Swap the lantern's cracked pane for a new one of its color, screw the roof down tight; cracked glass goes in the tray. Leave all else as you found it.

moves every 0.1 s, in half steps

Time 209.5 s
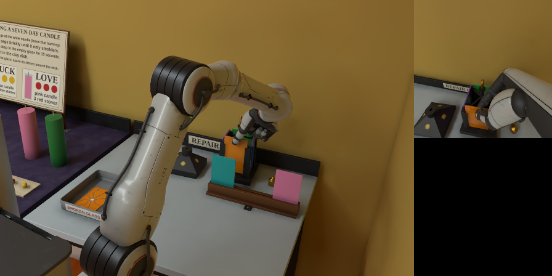C527 R533658566455586524548500588000t521556676i523576678m509565589r485561579l469560572e489568444

R499518497
R501506498
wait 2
Rt502510497i502490497
Rt500503499i500497499
Rt500499500i500501500
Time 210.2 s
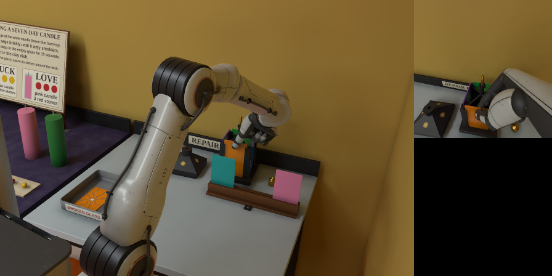C527 R533661566455586525548500588000t522555676i524576678m509565589r485561579l469560572e490568445

R499498497502498501500t500499500i500501500
R504482495t500499500i500502500
R510460492500500500500t500498500i499502500
R517434488t500494500i499507500m500499502r500499502l500499502
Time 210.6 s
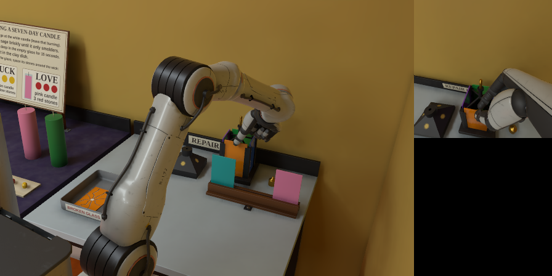C527 R534657565455586525548500588000t521553677i523578678m509565589r485561579l469560572e490568444

R519422487t500489500i498512500m500501505l500500504
R513414491t500485500i499516500m500499507r500497508l500498505
R499412497497498497500t500483500i499517500m499498511r500498506l502497508
R466428513494496489500i499513500m499498506r500499504l501498505
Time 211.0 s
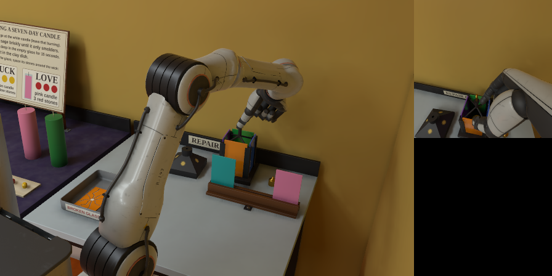C527 R536637564457587524547499588023t521535677i522597678m509562599r486558587l469557580e487565440

R432448528491494481500r500500503
R414484538488492477500i500503500m500500503r500500503l500500502
R412514539489492475500
R418540535489494475500m500500503r500500503l501500502
